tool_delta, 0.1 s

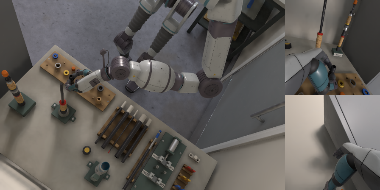R -150 474 576, 21 43 -88, -91 -25 -34, 119, tips 21 -14 152, 30 130 154, 6 130 155. L -47 1170 480, -66 68 33, 47 3 88, 6, tips 24 -38 133, 27 -74 136, 9 -54 85. Camera 1957, 23 91 34, 97 -25 0

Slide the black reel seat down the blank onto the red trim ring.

R500500500t500500500 L504500496500500500494t501490496i502511495m500500496
